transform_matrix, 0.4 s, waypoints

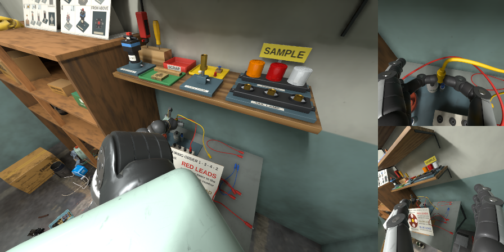R 407 -222 576, 51 86 -7, 80 -50 -34, 126, tips 0 -75 145, 23 74 147, 0 74 147, -23 74 147. L 340 683 240, 66 55 -51, 64 -77 -1, 8, tips 0 13 130, 23 -77 145, 0 -13 132, -23 -86 142. Base. Head 61 43. Camera 91 72 811, 35 64 -68, 88 -48 0
right matrix: 0.328 0.798 0.506 0.407 -0.116 -0.498 0.859 -0.222 0.938 -0.340 -0.071 0.576; gripper: 0.126; thumb: 0.000 -0.075 0.145; index: 0.023 0.074 0.147; middle: 0.000 0.074 0.147; ring: -0.023 0.074 0.147
left matrix: 0.397 0.640 0.658 0.340 0.319 -0.768 0.555 0.683 0.861 -0.010 -0.509 0.240; gripper: 0.008; thumb: 0.000 0.013 0.130; index: 0.023 -0.077 0.145; middle: 0.000 -0.013 0.132; ring: -0.023 -0.086 0.142
base: 0.000 0.000 0.000
head: 1.067 0.752

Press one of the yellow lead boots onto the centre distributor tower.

right matrix: 0.327 0.798 0.506 0.407 -0.116 -0.498 0.859 -0.222 0.938 -0.340 -0.070 0.576
left matrix: 0.404 0.590 0.699 0.270 0.300 -0.807 0.509 0.726 0.865 0.004 -0.503 0.216; gripper: 0.000; thumb: 0.000 0.003 0.123; middle: 0.000 0.002 0.123; ring: -0.023 -0.089 0.141
head: 1.065 0.751
